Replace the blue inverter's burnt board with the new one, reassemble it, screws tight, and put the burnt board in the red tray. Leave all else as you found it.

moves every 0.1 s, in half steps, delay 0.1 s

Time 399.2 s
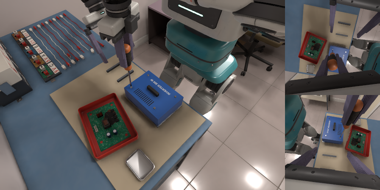C555 R472613377533587462425500434127e446573475 L483598348499600500540500592029e545528306

L500500500500390500500e509470520
L500500500500390500500
L500500500500392500500e508472523
L501500502500392500500
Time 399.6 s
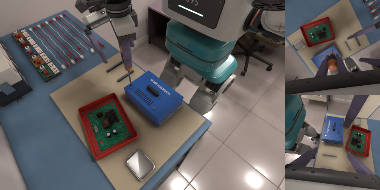C555 R472613377533587462425500434127e446573475 L483598348500600499458501591029e547522311

L500500500501392502500e509472525
L500500500501392502500
L501500502502398499500e508474529
L500500500500438500500
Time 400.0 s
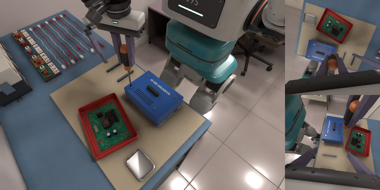C555 R472613377533587462425500434127e446573475 L483599348500600499405500530029e549516316

L500500500500480500500
hold
L499500498500500500500
hold
